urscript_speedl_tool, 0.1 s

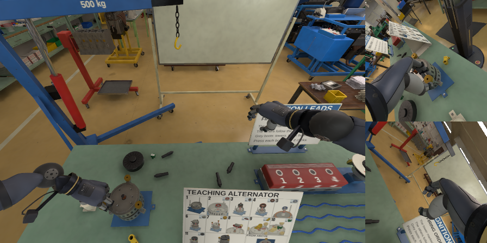R 285 399 380, 5 92 40, -54 -31 78, 39, tips 15 20 124, 24 74 126, 6 74 126, -10 40 66, -21 39 60. L -309 625 155, -1 100 0, -98 -1 18, 18, tips 17 -30 124, 24 -63 125, 6 -62 125, -10 -40 61, -21 -39 55. Base. Camera 1603, 0 72 70, 100 0 0

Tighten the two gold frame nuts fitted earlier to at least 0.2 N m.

speedl(in_tool([0.000, 0.000, 0.000, 0.00, 0.00, 0.00]), a=5) # right
rq_move(151) # right
set_thumb([0.000, 0.000, 0.000]) # right
set_index([0.000, 0.000, 0.000]) # right
set_middle([0.000, 0.000, 0.000]) # right
set_ring([0.000, 0.000, 0.000]) # right
set_little([0.000, 0.000, 0.000]) # right
speedl(in_tool([0.000, 0.000, 0.000, 0.01, 0.02, 1.09]), a=5) # left
rq_move(249) # left
set_thumb([0.000, 0.000, 0.000]) # left
set_index([0.000, 0.000, 0.000]) # left
set_middle([0.000, 0.000, 0.000]) # left
set_ring([0.000, 0.000, 0.000]) # left
set_little([-0.004, 0.000, -0.009]) # left
set_base([0.000, 0.000, 0.00])
